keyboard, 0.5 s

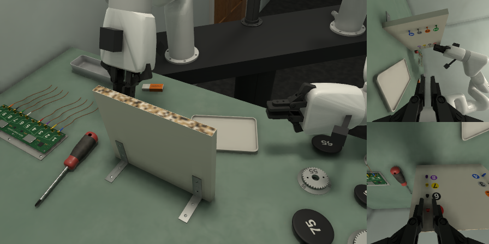R -138 360 450, -20 89 -40, 86 -4 -51, 15. L 173 422 445, -100 0 2, 0 -98 18, 10. Camera 1339, -4 71 71, 100 6 0

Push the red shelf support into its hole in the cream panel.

R> d5 w8 x2
